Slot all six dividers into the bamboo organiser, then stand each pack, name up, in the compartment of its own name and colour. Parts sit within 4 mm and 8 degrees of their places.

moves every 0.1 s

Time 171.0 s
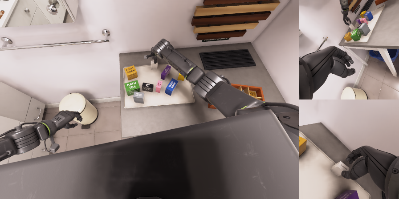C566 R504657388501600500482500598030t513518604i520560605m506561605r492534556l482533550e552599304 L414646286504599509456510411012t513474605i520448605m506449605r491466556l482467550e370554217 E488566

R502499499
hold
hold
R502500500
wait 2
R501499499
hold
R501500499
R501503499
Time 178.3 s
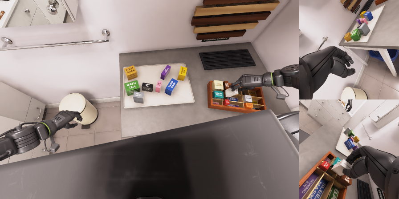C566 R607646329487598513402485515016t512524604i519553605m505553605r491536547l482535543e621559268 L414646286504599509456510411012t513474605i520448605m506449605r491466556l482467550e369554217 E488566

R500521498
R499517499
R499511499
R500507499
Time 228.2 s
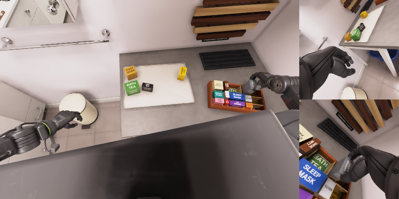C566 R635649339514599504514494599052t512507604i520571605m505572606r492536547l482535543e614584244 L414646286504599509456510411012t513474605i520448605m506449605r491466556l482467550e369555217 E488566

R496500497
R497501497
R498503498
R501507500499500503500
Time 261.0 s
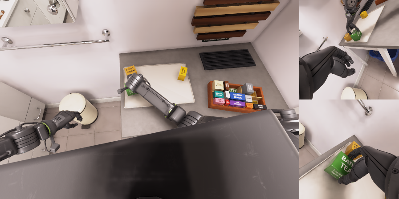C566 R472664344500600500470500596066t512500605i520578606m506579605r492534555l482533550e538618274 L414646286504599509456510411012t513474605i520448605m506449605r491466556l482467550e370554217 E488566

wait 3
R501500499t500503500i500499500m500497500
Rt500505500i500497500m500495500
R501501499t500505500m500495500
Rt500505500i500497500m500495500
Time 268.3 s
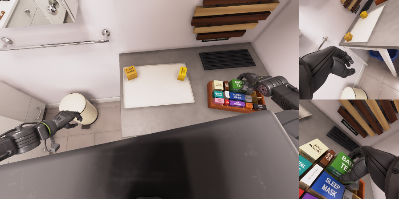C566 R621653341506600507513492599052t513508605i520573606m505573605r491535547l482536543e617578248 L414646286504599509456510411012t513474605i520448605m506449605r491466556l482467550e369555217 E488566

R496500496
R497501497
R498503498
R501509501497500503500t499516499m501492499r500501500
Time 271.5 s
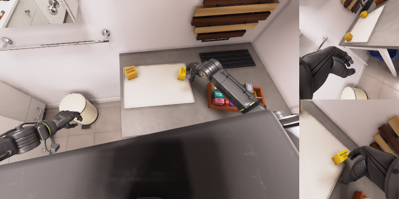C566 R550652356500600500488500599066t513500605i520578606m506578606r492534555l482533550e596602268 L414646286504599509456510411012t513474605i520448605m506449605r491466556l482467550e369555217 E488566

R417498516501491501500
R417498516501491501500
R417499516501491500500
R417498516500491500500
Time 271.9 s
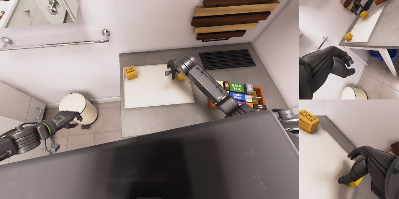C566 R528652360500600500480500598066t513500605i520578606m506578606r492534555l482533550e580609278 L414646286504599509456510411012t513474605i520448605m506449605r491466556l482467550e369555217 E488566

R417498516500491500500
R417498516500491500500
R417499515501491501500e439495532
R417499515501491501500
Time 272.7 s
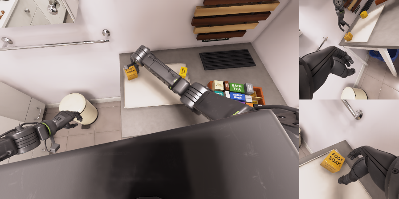C566 R474653371501600499461501592066t513500605i520578606m506578606r492534555l482533550e540605297 L414646286504599509456510411012t513474605i520448605m506449605r491466556l482467550e370555217 E488566

R466519505
R482519502501498501500e478489506
R494513500e490494504
R499507500
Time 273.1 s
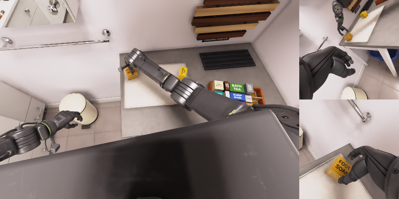C566 R468659372500600500458500591066t513500605i520578606m506578606r492534555l482533550e531601299 L415646286504599509456510411012t513474605i520448605m506449605r491466556l482467550e370555217 E488566

hold
hold
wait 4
R502499499
R503499500
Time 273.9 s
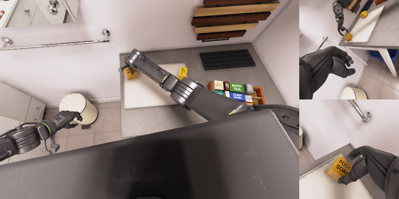C566 R467659372500600500458500591066t513500605i520578606m506578606r492534555l482533550e531601299 L414646286504599509456510411012t513474605i520448605m506449605r491466556l482467550e370555217 E488566

hold
hold
R502499499
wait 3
R501502499
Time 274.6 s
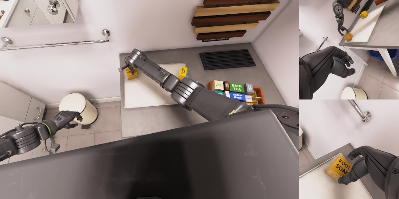C566 R468659372500600500458500591066t513500605i520578606m506578606r492534555l482533550e531601299 L414646286504599509456510411012t513474605i520448605m506449605r491466556l482467550e370555217 E488566

R500505499e498497503
R500509499e497495504
R501512499500501500500e496495505
R501512499e496495504
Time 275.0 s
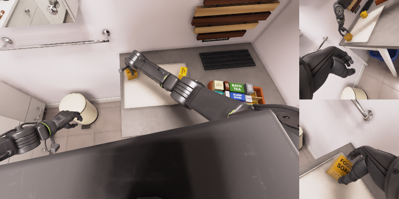C566 R467662372500600500459500591066t513500605i520578606m506578606r492534555l482533550e531600300 L414646286504599509456510411012t513474605i520448605m506449605r491466556l482467550e370555217 E488566

R501510499e496495504
R501506499
hold
hold
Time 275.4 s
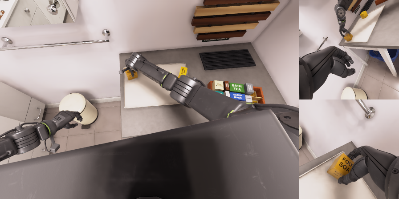C566 R467665372500600500459500591066t513500605i520578606m506578606r492534555l482533550e530599301 L414646286504599509456510411012t513474605i520448605m506449605r491466556l482467550e370554217 E488566

hold
hold
Rt500504500i500497500m500495500
R501500500
Rt500504500i500497500
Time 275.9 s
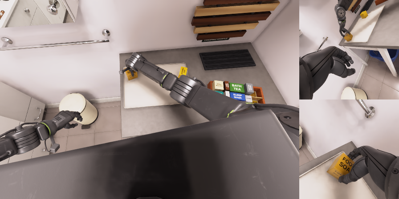C566 R468665372500600500459500591060t513503605i520576606m506575606r492534555l482533550e530599301 L414646286504599509456510411012t513474605i520448605m506449605r491466556l482467550e370554217 E488566

R501500499t500504500i500497500m500495500
Rt500504500i500497500m500495500
Ri500497500m500498500
Rt500499500i500497500m500501500
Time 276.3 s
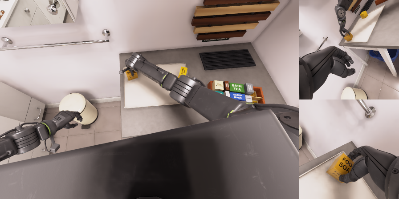C566 R467665372500600500459500591055t513505605i520573606m506572606r492534555l482533550e530599301 L414646286504599509456510411012t513474605i520448605m506449605r491466556l482467550e370554217 E488566

Ri500497500
Rt500502500i500501500m500498500
Rt500509500i500498500m500495499r500500499l500500499
Rt501515500i499495500m500492499r500500497l501500498
R501497499t501516499i499493500m500492499e501497504
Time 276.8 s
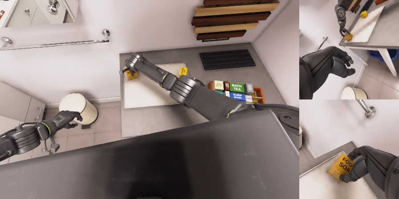C566 R467665372500600500459500591053t513507605i520572606m506572605r492534554l482533549e530599301 L414646286504599509456510411012t513474605i520448605m506449605r491466556l482467550e370554217 E488566

R502489499m500491499l501500498e508496506
R504477499r500500498l500500498
R512460498i500493499r500500498l500500498
R523446495499502500500r500500498l500500498
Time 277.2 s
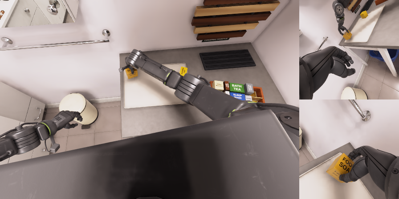C566 R469658372500600500459500591052t513507605i520572605m506571606r492534551l482533546e534599303 L415646286504599509456510411012t513474605i520448605m506449605r491466556l482467550e370555216 E488566

R542439491498504500500
R562440488496505499500t500515499r500500498l500501498
R580450484495507499500e575500497
R592463482493508498500e579496491
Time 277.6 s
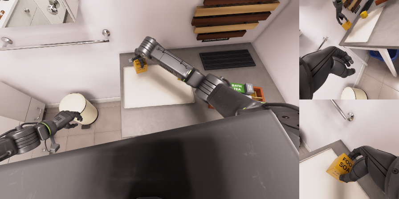C566 R484642370500600498464502593052t513506605i520571605m506571606r492534549l482534544e553600303 L415646286505599509456510411012t513474605i520448605m506449605r491466556l482467550e370555217 E488566

R598478481492508498500m499492498r500501498l500501499e580494484
R601488481492508498500e582483482
R601495481492508499500e582477478
R602498480492509499500e579471473
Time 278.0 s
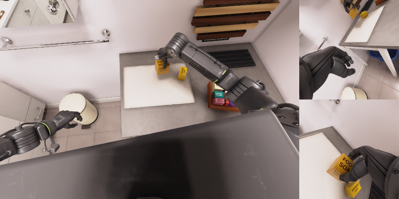C566 R518636363501599489473511596052t513506605i520571605m505571605r492535548l482535543e579597298 L414646286504599509456510411012t513474605i520448605m506449605r491466556l482467550e369554217 E488566

R602499480493509499500
R602499480494510499500
R602499480495509499500r500501499l500500499
R602499480496509500500
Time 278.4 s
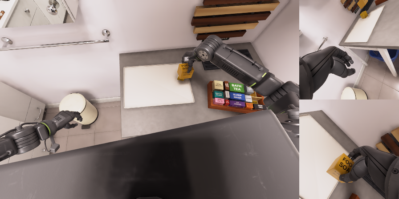C566 R549637357500599483483517597052t513506605i520571605m505571605r492535547l482535543e601587287 L414646286504599509456510411012t513474605i520448605m506449605r491466556l482467550e369555217 E488566

R602498480498509500500
R601498480499509501500
R600498480501509501500
R600497480502509501500
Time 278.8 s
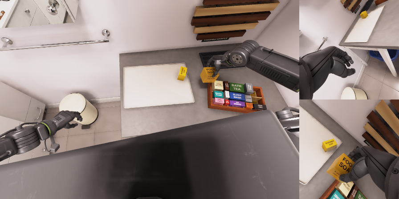C566 R577637352497598482491518598052t513506605i520571605m505571605r492536547l481535542e617568274 L414646286504599509456510411012t513474605i520448605m506449605r491466556l482467550e369555217 E488566

R599497480503509500500
R599497480504509500500
R599497480505509500500t499515499m500492499
R600496481506510499500e501465494
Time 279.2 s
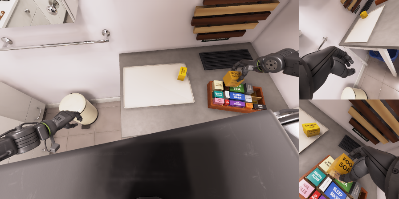C566 R607637345494599485500515599052t513506605i520571605m505571605r492536547l481535542e621545271 L414646286504599509456510411012t513474605i520448605m506449605r491466556l482467550e369555217 E488566

R601496481506510499500
R599497481506510499500
R589502482505508500500
R575506485504507500500
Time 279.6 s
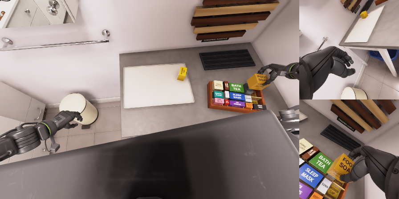C566 R642637340493599492512509599052t512506605i520571605m505571605r492536547l481535542e622543268 L414646286504599509456510411012t513474605i520448605m506449605r491466556l482467550e369555217 E488566

R552511489
R531515493
R513512497501501500500
hold
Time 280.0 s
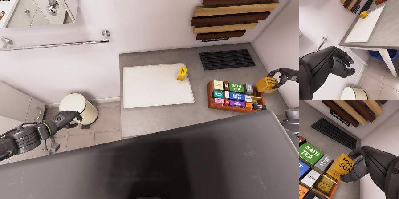C566 R653641337493600494515507599052t512506605i520571605m505571605r492536547l481535542e622550269 L414646286504599509456510411012t513474605i520448605m506449605r491466556l482467550e369555217 E488566

hold
Rt502515499
hold
R499499499
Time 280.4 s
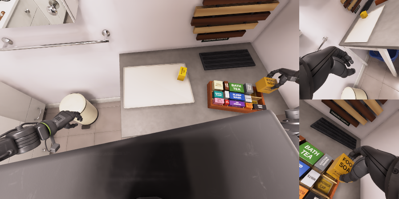C566 R653642338493600494515507599052t512506605i520571605m505571605r492536547l481535542e622550269 L414646286504599509456510411012t513474605i520448605m506449605r491466556l482467550e369555217 E488566

hold
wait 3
R498499498
R497499498
hold
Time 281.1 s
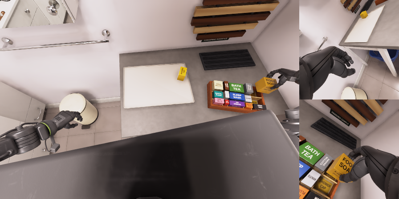C566 R652642337493600494515507599052t513506605i520571605m505571605r492536547l481535542e622550269 L414646286504599509456510411012t513474605i520448605m506449605r491466556l482467550e369555217 E488566

hold
hold
hold
R500502499501499500500
R499506500501498499500
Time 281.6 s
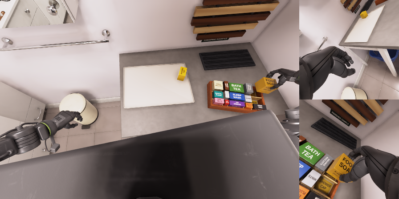C566 R652642337493600494515507599052t513506605i520571605m505571605r492536547l481535542e622550269 L414646286504599509456510411012t513474605i520448605m506449605r491466556l482467550e369555217 E488566

R499513500
R499519499501498499500
R499523499
R500524498
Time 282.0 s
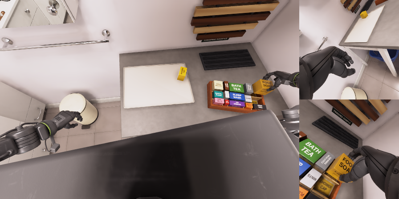C566 R652648338494600495512506599052t513506605i520571605m505571605r492536547l481535542e621555271 L414646286504599509456510411012t513474605i520448605m506449605r491466556l482467550e369555217 E488566

R500520498e497525499
R500515498
R500509498
R500505498
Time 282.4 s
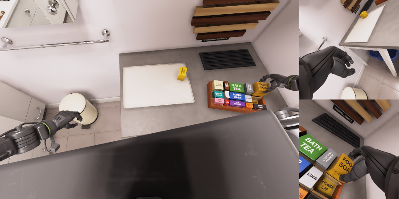C566 R652653338494600495512506599052t513506605i520571605m505571605r492536547l481535542e620561270 L414646286504599509456510411012t513474605i520448605m506449605r491466556l482467550e369555217 E488566

R500502499
R501501500
R502500501
R503500501
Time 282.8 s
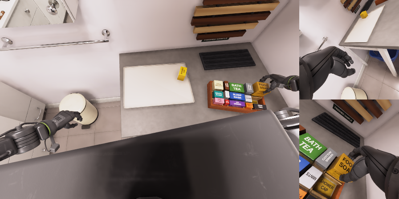C566 R653654338494600495513506599052t513506605i520571605m505571605r492536547l481535542e619563271 L414646286504599509456510411012t513474605i520448605m506449605r491466556l482467550e369555217 E488566

R502501500
R500503500e498509498
R499506499501500499500t500515498i499494500
R497509497503501497500
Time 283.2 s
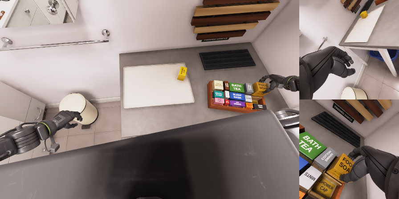C566 R653655338494600495512505599052t513507605i520572605m505571605r492536547l481535542e619565270 L414646286504599509456510411012t513474605i520448605m506449605r491466556l482467550e369555217 E488566

R496513496504501496500
R495515495505500495500
R496515495504500495500
R496515495503500496500
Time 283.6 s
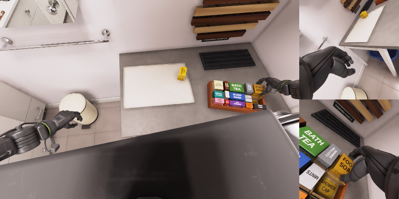C566 R652660337499600500513500599052t513507604i519572605m505571605r492536547l481535542e619568268 L414646286504599509456510411012t513474605i520448605m506449605r491466556l482467550e369555217 E488566

R498511497e497513494
R498508498e497512495
hold
hold
